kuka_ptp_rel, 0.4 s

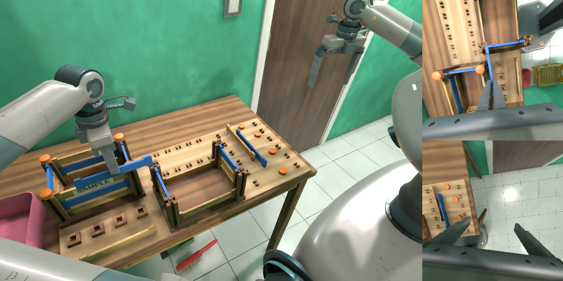R joints 106 72 -81 102 -80 113 -126, 506 -498 265, 0 0 -100, -37 -93 0, 128. L joints 109 51 -98 107 104 -93 -39, 569 289 202, 0 0 -100, -100 9 0, 6. Torso joints 626. Camera 61 303 713, 62 -40 -68, -54 -84 1

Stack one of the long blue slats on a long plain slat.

R: PTP_REL {A1 0.03, A2 0.05, A3 0.03, A4 0.10, A5 0.03, A6 0.02, A7 0.06}
L: PTP_REL {A1 -0.42, A2 -10.29, A3 1.05, A4 -0.31, A5 1.47, A6 2.24, A7 9.72}
L: GRIP(0.0)
